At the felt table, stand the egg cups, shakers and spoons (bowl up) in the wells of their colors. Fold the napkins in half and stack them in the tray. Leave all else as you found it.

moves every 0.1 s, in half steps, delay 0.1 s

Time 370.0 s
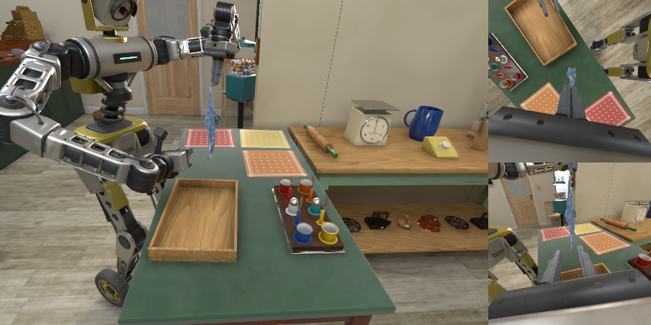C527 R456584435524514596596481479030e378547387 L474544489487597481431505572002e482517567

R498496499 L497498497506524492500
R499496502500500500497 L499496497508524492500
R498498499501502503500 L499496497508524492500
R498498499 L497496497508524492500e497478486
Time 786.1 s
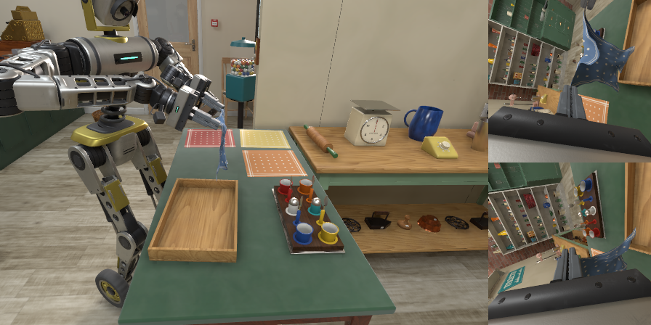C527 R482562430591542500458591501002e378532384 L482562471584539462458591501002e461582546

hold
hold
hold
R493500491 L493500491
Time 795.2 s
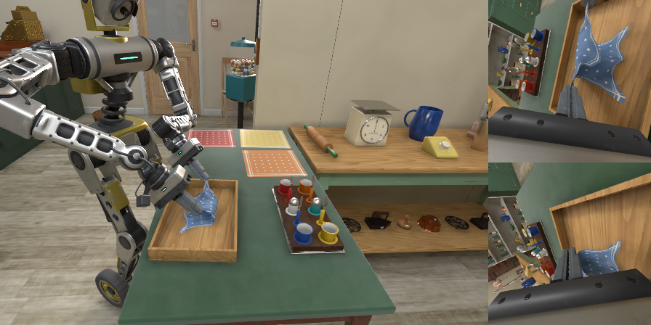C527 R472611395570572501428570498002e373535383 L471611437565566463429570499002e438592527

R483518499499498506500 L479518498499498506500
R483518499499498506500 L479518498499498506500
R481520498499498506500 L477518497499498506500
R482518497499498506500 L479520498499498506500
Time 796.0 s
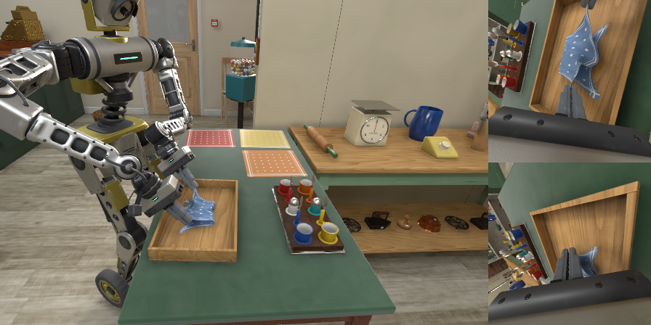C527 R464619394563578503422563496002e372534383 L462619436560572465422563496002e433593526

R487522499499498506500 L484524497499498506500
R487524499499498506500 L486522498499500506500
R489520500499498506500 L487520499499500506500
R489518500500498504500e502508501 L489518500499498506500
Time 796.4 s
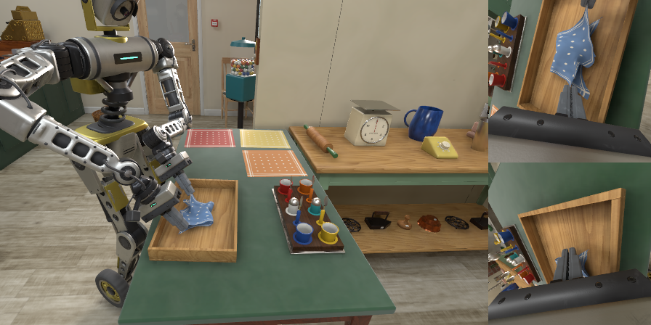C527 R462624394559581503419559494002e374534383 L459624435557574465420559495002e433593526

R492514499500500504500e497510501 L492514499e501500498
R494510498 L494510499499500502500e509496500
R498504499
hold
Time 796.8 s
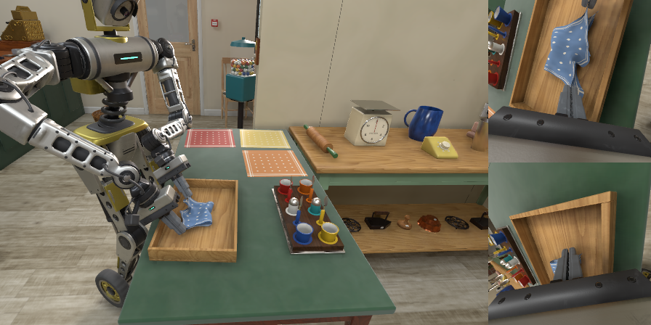C527 R460627394557582503418557494002e374536383 L457627435556576465418557494002e433593526

hold
hold
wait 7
R503498499500500500510 L503498499500500500510
R506496501500500500516 L504496500500500500516
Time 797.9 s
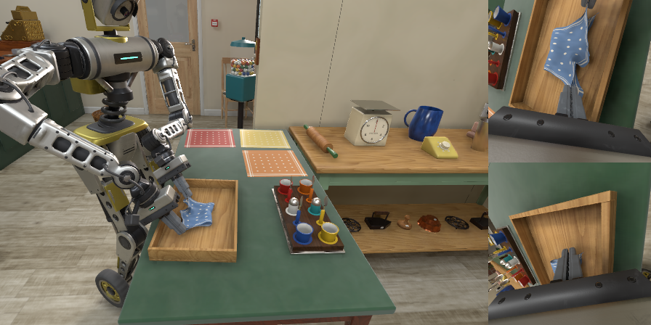C527 R460627394557582503418557494002e374536383 L457627435555576465418557494002e433593526

R508496501 L507494499
R508494501500498500504 L508494501500500500504
R507494499 L507496503
R503496497500500500500 L505496504
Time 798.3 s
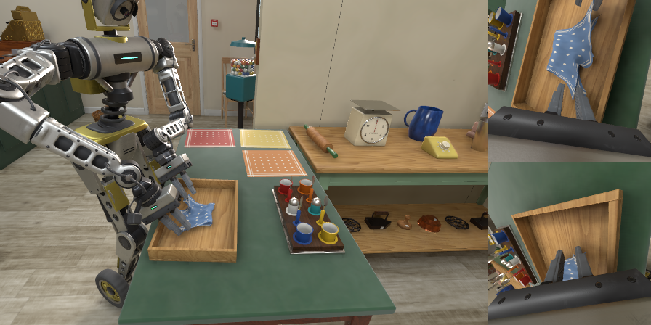C527 R462626394557582504418557494022e375535383 L459626435555576465418557494022e434592526

R499500493 L499498506
R496498489e492502499 L495498511
R496498485e486504498 L495498515
R495498482e490502498 L494498519
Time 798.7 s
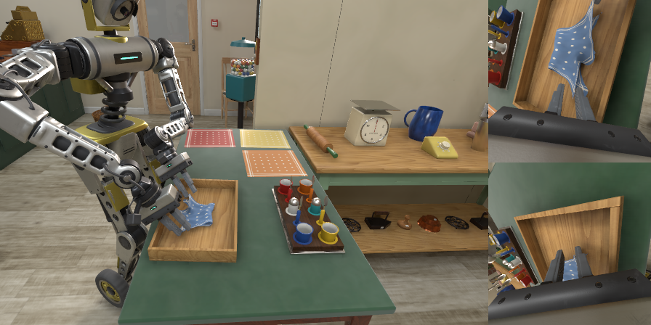C527 R462625392557582504418557494022e375535383 L458625437555576465418557494022e434593527

R495496481e490496498 L494496519
R495492482 L495494517
R494488484 L494488515
R492486488 L493486512
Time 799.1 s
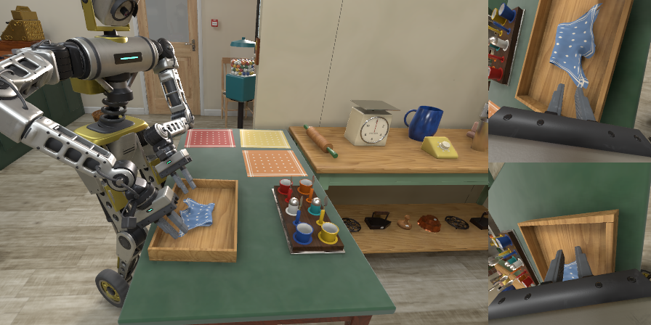C527 R461624388557582504418557494022e373535383 L457624441555576465418557494022e434594531

R490478489 L489478510
R487472490 L487472510
R486468492 L488468508
R489466495 L489466504
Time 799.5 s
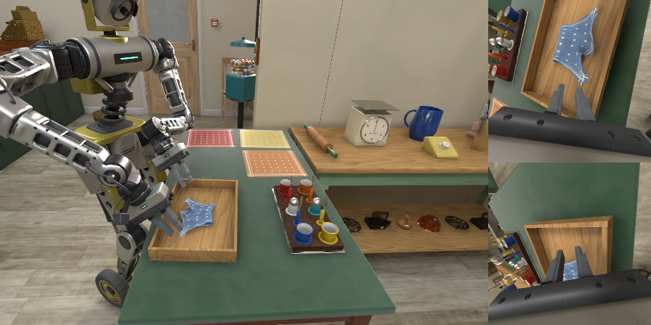C527 R458619386557582504418557494022e369532382 L455619443555576465418557494022e434595532

R493470497 L491470500
R496478500 L494478499
R496488500 L497488501
hold
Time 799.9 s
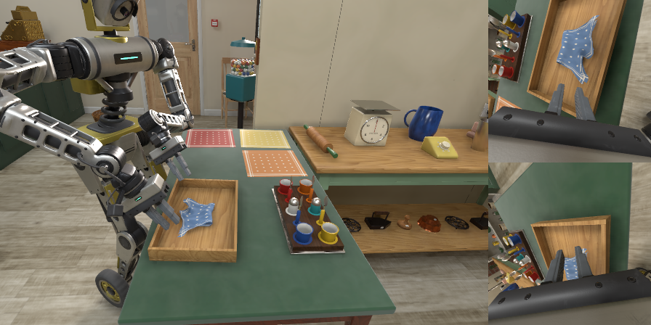C527 R457613385557582503418557494022e364530381 L453614444555576465418557494022e434594531

hold
hold
R502494501502498505504 L502492496500500504504
R503484503504494511510 L503482493499502508510
R507472505506490516500 L504472491496502514500
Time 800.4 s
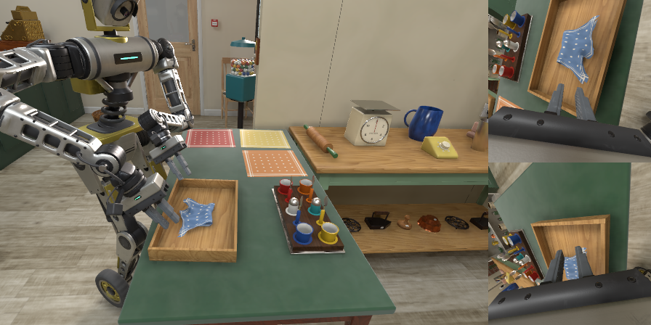C527 R456613386555583504417556494026e364530381 L453613444555576465418556494026e434594530

R506468507507486518507 L505466489497502516506
R505464509508484521500e527482503 L506462487498504519500e502494486
R505462509508484521506e531480505 L506460487496504520507e511486479
R505462509508484521500 L506460487496504520500
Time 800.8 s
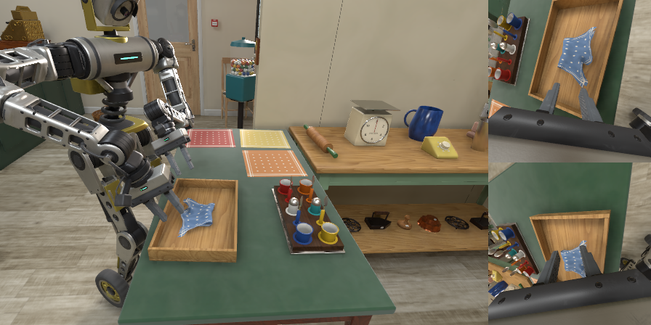C527 R457606387543589513411545488039e368527382 L454606441545581463412546495038e435592527

R505462509510484522507 L506462485497504518507
R506464511510486522500 L505466483498504519500
R504468515509486524507 L504468480498504519507
R505472519508484523500 L506472476497502518500e516476474
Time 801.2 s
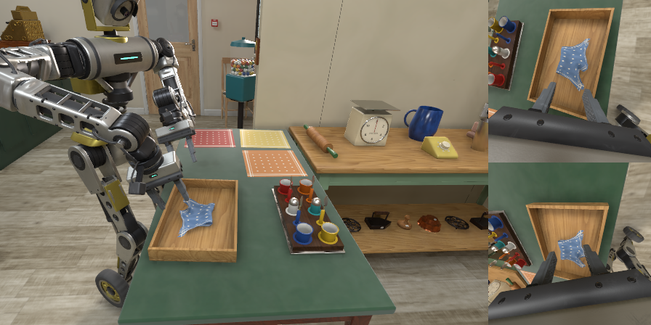C527 R459598389527593524407532480052e376524383 L455598438531586459406533497052e437589522

R505476524508484521507 L506476472497502518508e527472477
R505480528508484521500 L505478467496504520500e533468479
R504482530508484521507 L504480465496504520507e533468479
R504482530510486522500 L506480466497504518500e530466480
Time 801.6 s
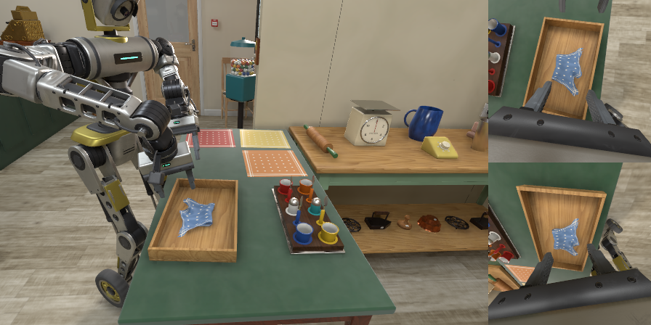C527 R459592394508594532406518471066e386522386 L456592432518588457402519499067e442583516

R503482528510486522505 L505480467497504518506e528466481
R503484523506486520500 L505482469497502516500e522468484
R502486520505488518503 L504486476496502514500e516476487
R502490516505492513500 L503488482497502512500e515480491
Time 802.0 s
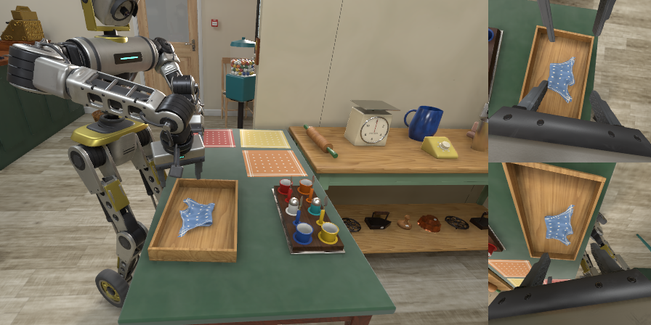C527 R460588400489592538408505461078e397522391 L458588425505589455400506501080e448576512

R502492512503494508500 L501492487499502508500e513484495
L501496492
L501500498500500500503
hold
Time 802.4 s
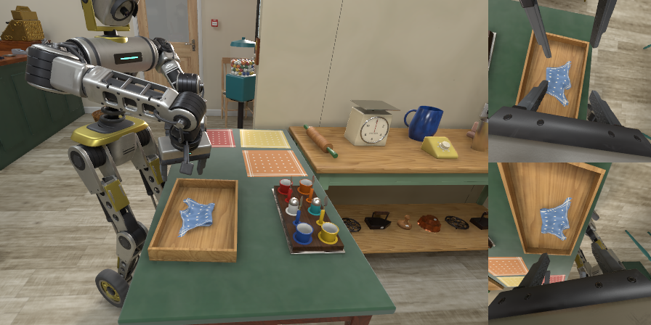C527 R461587403481590539410500457081e401522394 L458586422499589454400500502080e451572511

hold
L500500500
hold
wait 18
Le513494506
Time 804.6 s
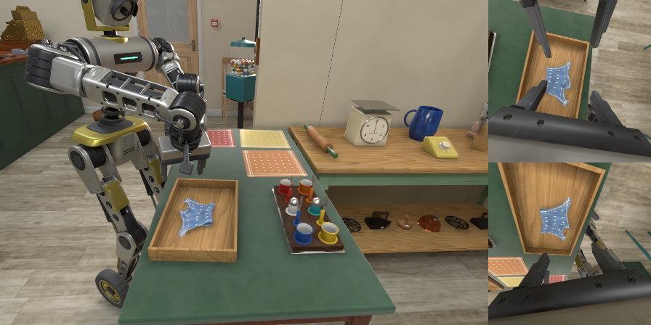C527 R461587403481590539410500457081e401522394 L458586422499589454400500502083e451572510

Le534480512
Le547468518
Le550462520
Le549456519
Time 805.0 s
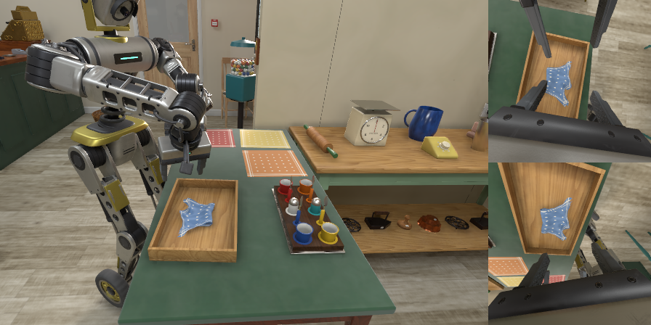C527 R461586403482590539410500457081e401522394 L458586422499589454400500502083e456568513

Le546452515
Le538454512
hold
hold
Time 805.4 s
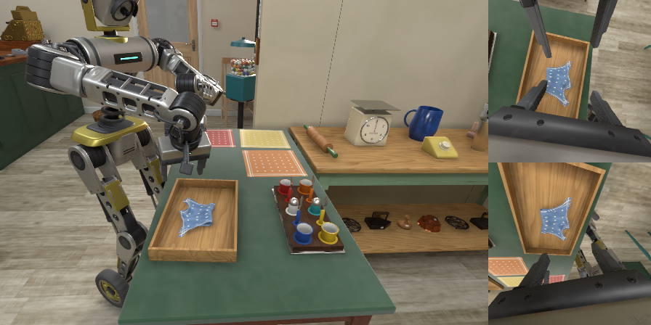C527 R461587403481590539410500457081e401523394 L458586422500589454400500502083e466559516

hold
hold
R500506500 L500504500
R500516500e500516500 L500516500e502514501
R500530500e500532500 L500532500e502528501
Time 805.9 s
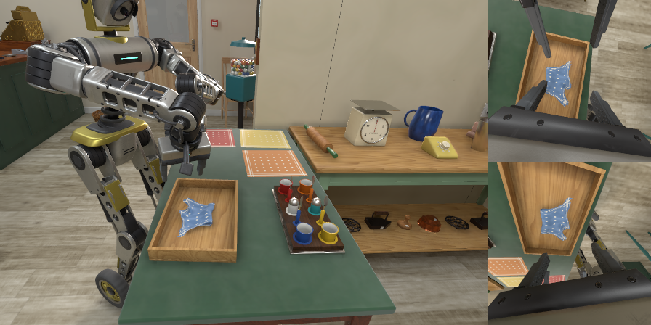C527 R461587403482590539410500457081e401523394 L458587422499589454400500502083e466558516

R500542500e500542500 L500542500e500540500
R500552500e502546501 L500550500e499546502
R500552500e502548501 L500552500e499546502
R500544500e500544500 L502546501e500542500
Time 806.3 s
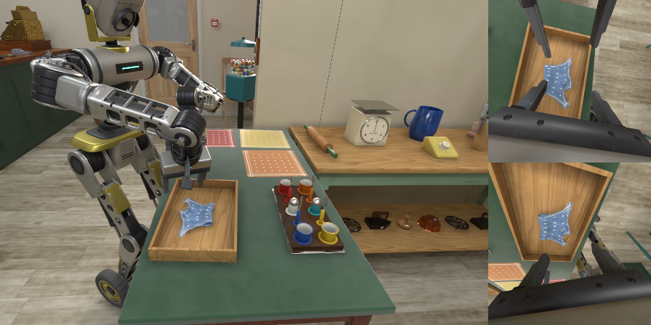C527 R461596403482590539410500457081e401531394 L458595422499589453400500502083e466566517

R500540500e500540500 L500540500e500540500
R500540500e500540500 L500540500e500542500
R500540500e500540500 L500540500e500542500
R500540500e500540500 L500540500e500540500
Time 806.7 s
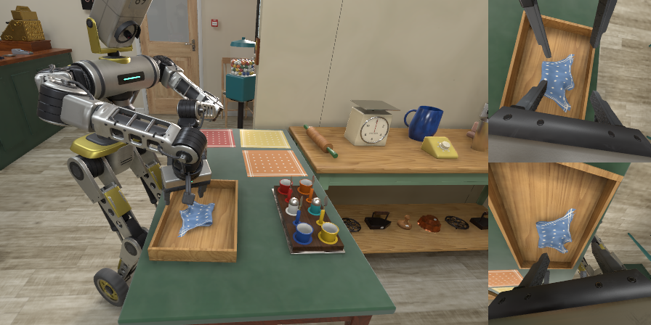C527 R461606403482590539410500457081e402540394 L458606422499589454400500502083e466575517

R500538500e500540500 L500538500e500538500
R500540500e500540500 L500538500e500538500
R500538500e500538500 L500538500e500540500
R500540500e500540500 L500540500e500542500
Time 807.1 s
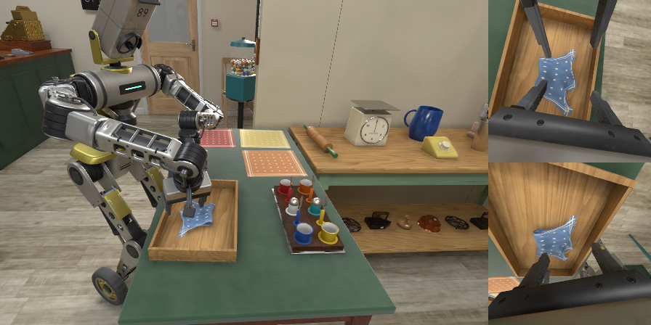C527 R461615403481590539410500457081e402549394 L458615422499589454400500502083e466584517

R500536500e500540500 L500536500e501540498
R500528500e498534499 L500526500e502532496
R500512500 L500512500
hold
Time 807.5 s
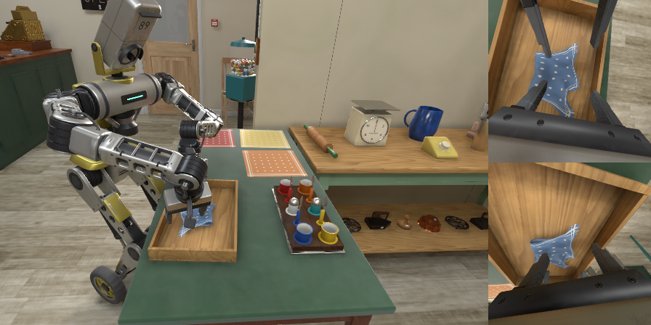C527 R461622403481590539410500457081e401557394 L458621422499589454400500502083e467592517

hold
hold
L500502500
hold
R504502500 L504502495
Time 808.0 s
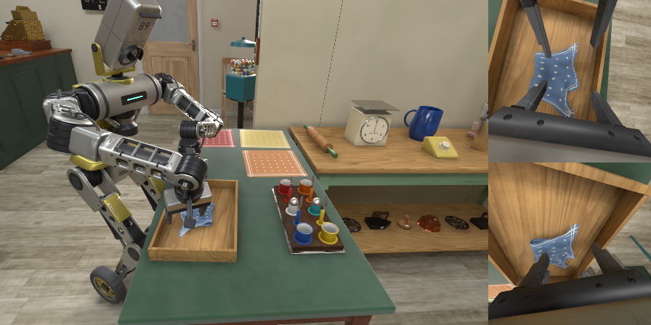C527 R461621403482590539410500457081e401557394 L458621422499589454400500502083e467593517

R510502498 L511502490
R518502495 L520502485
R522504494 L524504480
R519508495 L524508480
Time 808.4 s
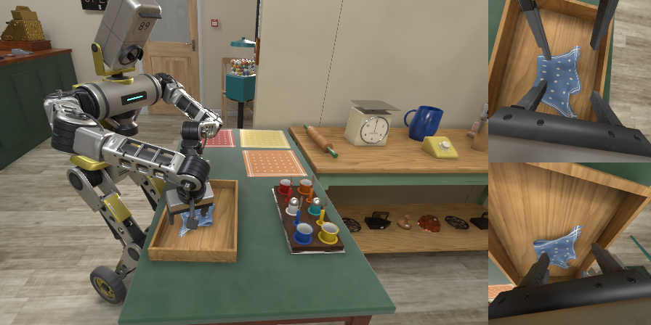C527 R463622402482590539410500457081e404558396 L460622420499589454400500502083e466592515

R514512497 L519510482
R508514501 L510512487
R503512503 L504512491498500499500
R499508502500500500500 L500510496
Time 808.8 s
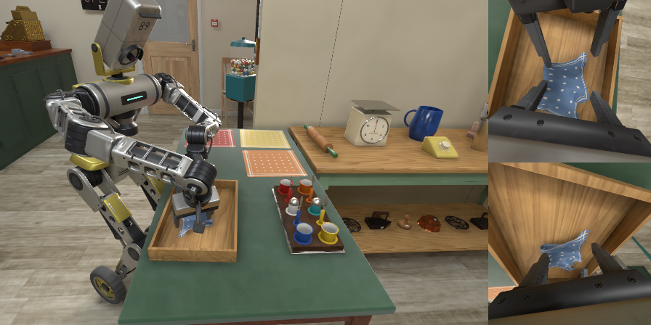C527 R466624402481590539410500457081e408561399 L464624416499589454400500502083e465590512

hold
hold
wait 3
L502500501
hold
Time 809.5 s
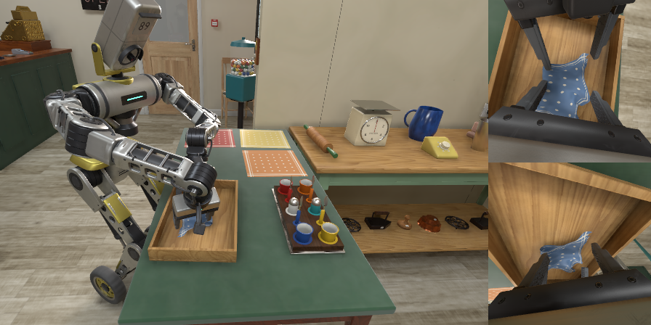C527 R466625402481590539410500457081e408561399 L464625416499588453400500502083e464591512

hold
hold
R501502503500500500497 L503502499500496500497
R503502503500500500493 L503502497502490501500
R504504506 L502504494502484501497
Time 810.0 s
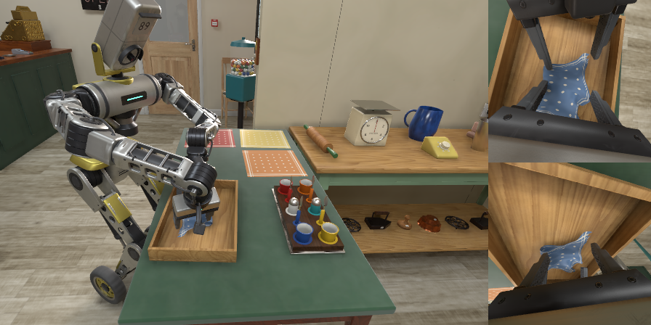C527 R466625402481590539410500457078e408561399 L465625416500588453400500501080e464591512

R501506507 L502506494502482501495
R501510507 L503510497502484501500
R501512503 L503512497502488501500
R501512503502500501500 L501514498
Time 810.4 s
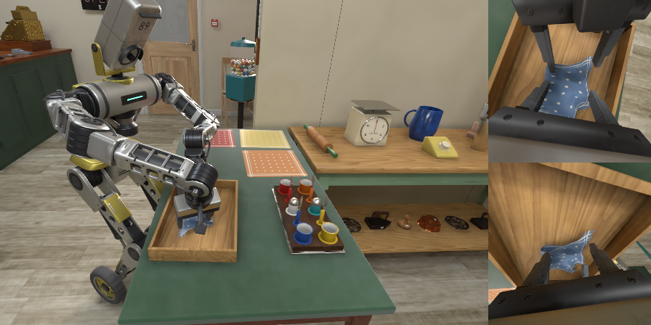C527 R466626403481590539410500457074e408562399 L465626415505589455401499489075e463591511

R500514500502500501497 L500514500
R500514500500500500500 L500514500
R500512500 L500512500
R500508500 L500508500
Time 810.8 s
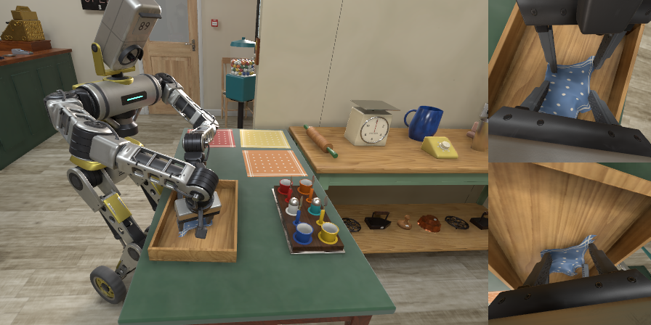C527 R466629403481590540410500457071e409564400 L466629415505589455401499486075e462592511

R502506501 L500506500
hold
hold
hold
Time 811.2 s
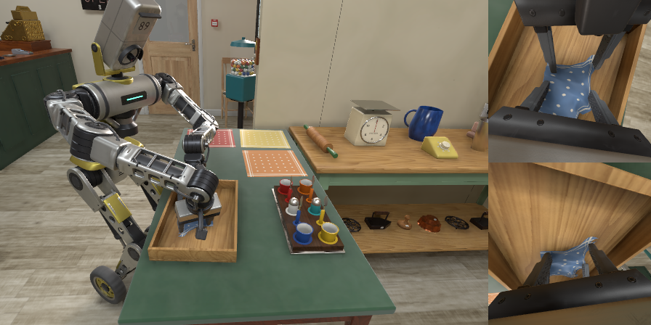C527 R467630404481590540410500457071e409565400 L466630415506589455401500487075e462593511

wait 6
R500504500
R500510500 L500510500
R500516500 L500516500
R500520500 L500520500
R500524500 L500524500502500501500
L500526500
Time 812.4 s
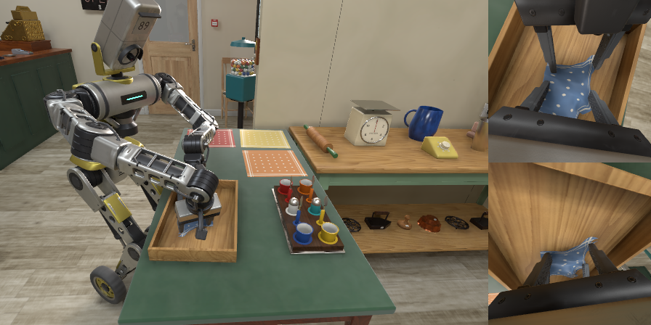C527 R467630404481590540410500457071e410565400 L466630415506589454401500487075e462593511

R500526500 L500528500
R500528500
L500530500
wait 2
R499528497500502500500 L501530498
R500528496500506500503
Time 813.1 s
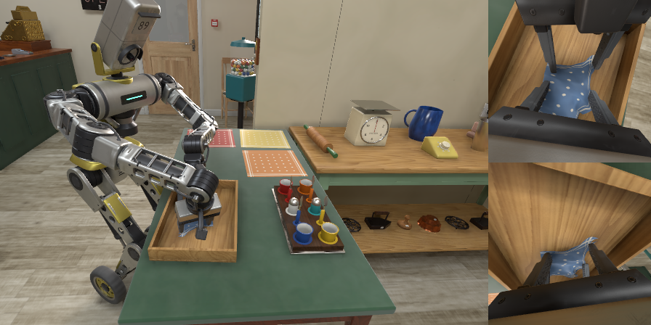C527 R467630403481590540410500457071e410565401 L466630415506588453401500487075e462593511

R499528493500506500500
R498528490500506500500 L502530496506502501503
R498528488500508500500
R498528484498510499500 L503530497
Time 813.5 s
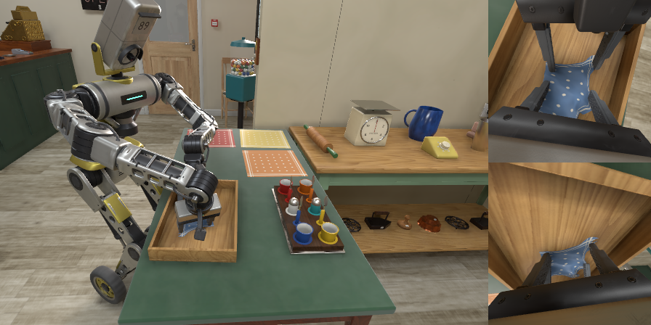C527 R467630403483590540408500460073e409565400 L466630414506588454401500487077e462593511

R499530482498510499500 L503530497
R497528481498508499504
R497528481498508499500 L504528495506502502500
R497528481498508499500 L504528495506502501503
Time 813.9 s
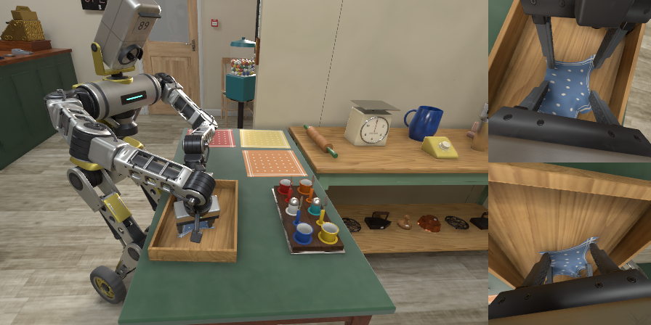C527 R467630402485590541406500466077e409566400 L466630414506589454401500488078e461593510

R497530481496510498500 L504528495
R498530480496510498503 L504530495504502502504
R498530480496508500500
R497530481498508499500 L503530497
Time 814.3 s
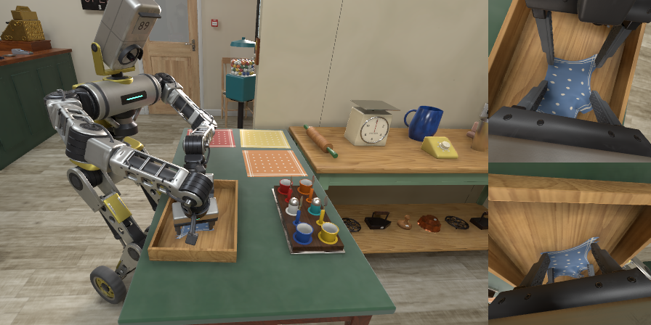C527 R467630400488590541404500473079e407566398 L466630413505589455401500489081e461592509

R498530480498508499500 L504532495506500501500
R498530480496508500503 L504532495506500501503
R498530480496508498500
R496530479496508498500 L503532497506502502500
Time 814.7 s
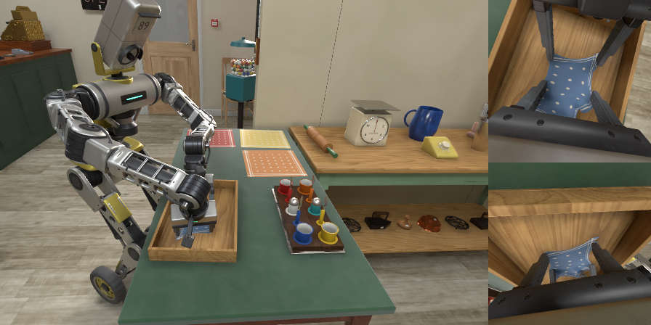C527 R468630398491590542402500479082e407566398 L466630413505589455401500490083e460591508

R495530481497506501500
R497530481496506500500 L503534497
R497532481496506498500 L503532497
R497532481496506498503 L503532497504500500503
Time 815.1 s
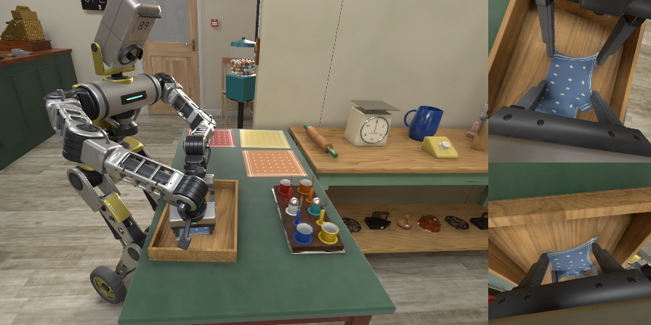C527 R468630397493591542401500484082e406566397 L466630412504590456400500491084e460591507

R496532483497502501503 L503532497504500500503
hold
L504532500
hold
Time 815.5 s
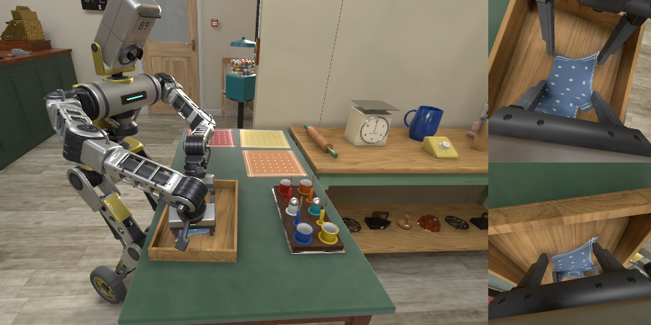C527 R468630396493591542401499487085e406566397 L466630412504590456400500491086e460591507

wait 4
R499514493498500499500
R497520492
R497516492497500497500
R496508494
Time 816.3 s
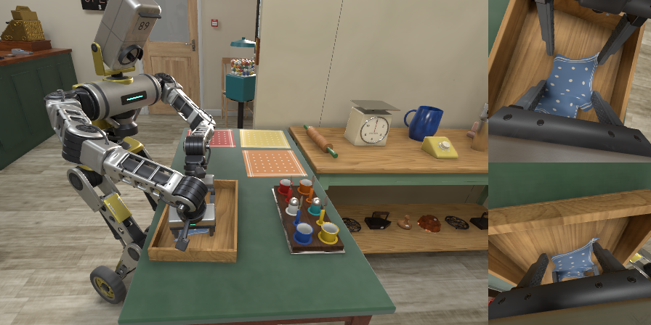C527 R468630395493591542401499487085e406566397 L466630412504590456400500491086e460591507

R498500495
R499492497
R503486499 L504530502
R503488499
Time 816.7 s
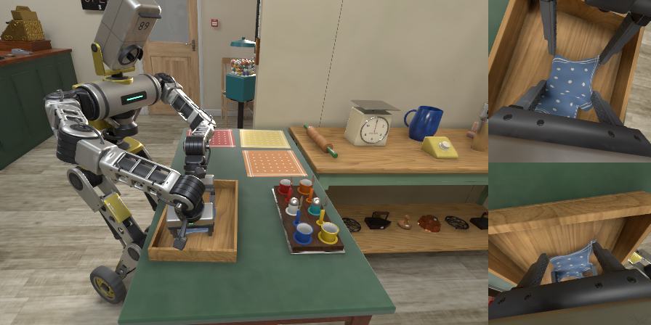C527 R467629395494591540401500486085e403565395 L466630412504590456400500491086e460591507

R501496498 L504530502504500502500
hold
hold
hold
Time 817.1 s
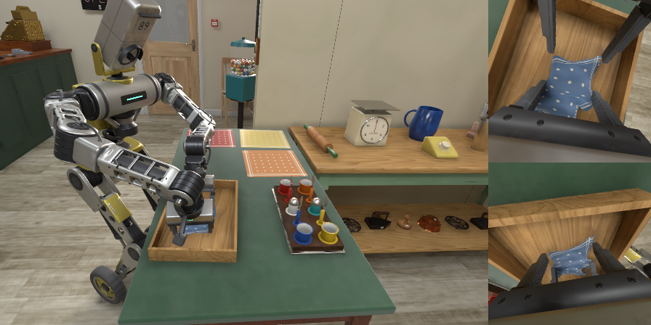C527 R467627395495591540401500486085e403564395 L466630411504590456400500492086e460590507

hold
hold
R503506497
hold
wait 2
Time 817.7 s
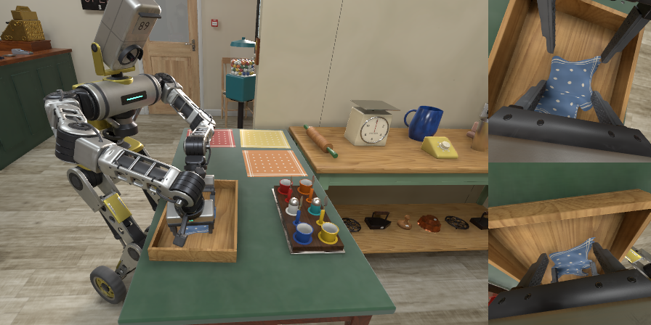C527 R467628395495591540401500486085e403564395 L466630411504590456400500492086e460590507

hold
R502504501500496500496
R499502502500492500491
R498500504498488499500
R498498506498484499494
R497498507497480501500
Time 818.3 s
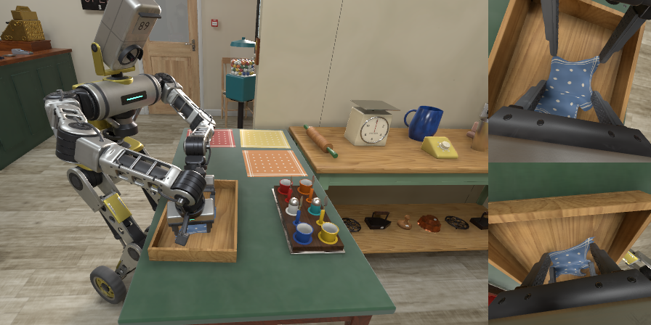C527 R467627396493592539402500481076e404564395 L466630411504590456400500492086e460590507

R499500508497482501500
R500506504498488499500
R500510500498492499500
R500512500
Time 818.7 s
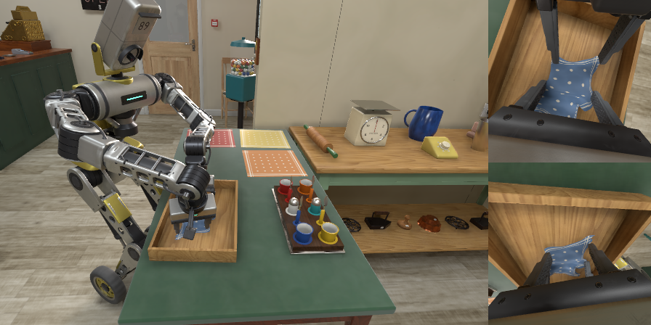C527 R466627397488592536405500469070e404563396 L466630411504590456400500492086e460590507

R500510500500498500497
R501508498502500501497
hold
hold
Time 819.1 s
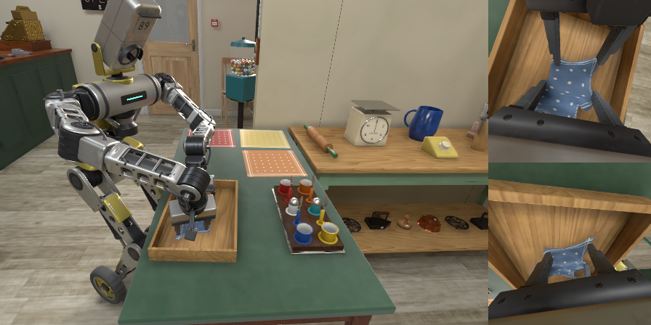C527 R466628397488593536405500467067e405564396 L466630411504590456400500492086e460590507

hold
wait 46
R502504501
R500506504498498499500
R500510504
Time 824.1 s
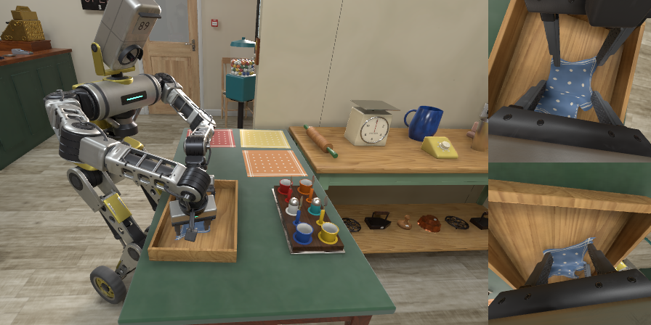C527 R466629398488593536405500467067e405564396 L466630411504589456400500492086e460590507

R501510503
R502510501
R502508501
hold
